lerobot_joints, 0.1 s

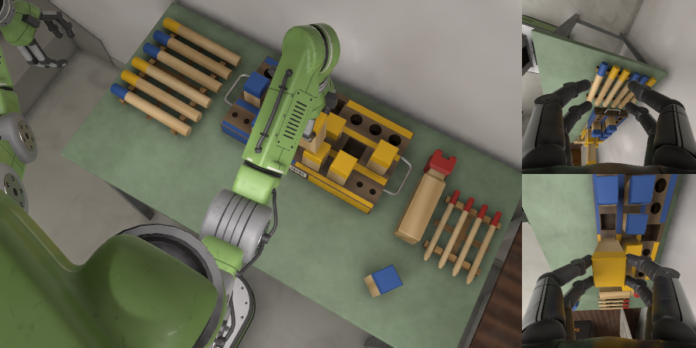R joints -6 -8 71 48 51 -143 62, 525 -172 264, 2 -9 -100, 100 -2 2, 42, tips 18 -28 146, 18 29 146, -18 29 146, -18 -28 146. L joints 48 -14 57 67 146 145 -79, 414 425 228, 24 -28 -93, 93 33 14, 52, tips 19 34 146, 18 -34 146, -18 -34 146, -18 34 146. Torso joints 843. Base. Camera 110 -306 1199, 26 17 -95, 50 -87 -2
{"right_j1.pos": -6.1, "right_j2.pos": -7.9, "right_j3.pos": 71.3, "right_j4.pos": 47.7, "right_j5.pos": 50.9, "right_j6.pos": -143.4, "right_j7.pos": 61.8, "right_grip.pos": 33, "right_thumb_x.pos": 18.3, "right_thumb_y.pos": -28.2, "right_thumb_z.pos": 145.8, "right_index_x.pos": 18.4, "right_index_y.pos": 29.4, "right_index_z.pos": 146.1, "right_middle_x.pos": -18.4, "right_middle_y.pos": 29.3, "right_middle_z.pos": 146.0, "right_ring_x.pos": -18.4, "right_ring_y.pos": -28.4, "right_ring_z.pos": 146.0, "left_j1.pos": 47.6, "left_j2.pos": -13.5, "left_j3.pos": 57.3, "left_j4.pos": 66.9, "left_j5.pos": 145.5, "left_j6.pos": 145.2, "left_j7.pos": -78.8, "left_grip.pos": 41, "left_thumb_x.pos": 18.7, "left_thumb_y.pos": 34.0, "left_thumb_z.pos": 146.3, "left_index_x.pos": 18.4, "left_index_y.pos": -34.1, "left_index_z.pos": 146.5, "left_middle_x.pos": -18.4, "left_middle_y.pos": -33.9, "left_middle_z.pos": 146.5, "left_ring_x.pos": -18.4, "left_ring_y.pos": 34.0, "left_ring_z.pos": 146.3, "t1.pos": 842.8, "forward.pos": 0.0, "left.pos": 0.0, "turn_left.pos": 0.0}

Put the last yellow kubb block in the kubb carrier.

{"right_j1.pos": 1.3, "right_j2.pos": 2.3, "right_j3.pos": 63.3, "right_j4.pos": 45.2, "right_j5.pos": 48.9, "right_j6.pos": -139.9, "right_j7.pos": 52.6, "right_grip.pos": 21, "right_thumb_x.pos": 18.3, "right_thumb_y.pos": -5.6, "right_thumb_z.pos": 137.5, "right_index_x.pos": 18.4, "right_index_y.pos": -3.8, "right_index_z.pos": 132.6, "right_middle_x.pos": -18.4, "right_middle_y.pos": -4.9, "right_middle_z.pos": 132.4, "right_ring_x.pos": -18.4, "right_ring_y.pos": 5.1, "right_ring_z.pos": 133.3, "left_j1.pos": 47.6, "left_j2.pos": -13.9, "left_j3.pos": 58.3, "left_j4.pos": 66.2, "left_j5.pos": 145.5, "left_j6.pos": 145.2, "left_j7.pos": -78.9, "left_grip.pos": 41, "left_thumb_x.pos": 18.7, "left_thumb_y.pos": 33.8, "left_thumb_z.pos": 146.3, "left_index_x.pos": 18.4, "left_index_y.pos": -34.9, "left_index_z.pos": 146.5, "left_middle_x.pos": -18.4, "left_middle_y.pos": -34.8, "left_middle_z.pos": 146.5, "left_ring_x.pos": -18.4, "left_ring_y.pos": 34.0, "left_ring_z.pos": 146.3, "t1.pos": 841.2, "forward.pos": 0.0, "left.pos": 0.1, "turn_left.pos": 0.0}
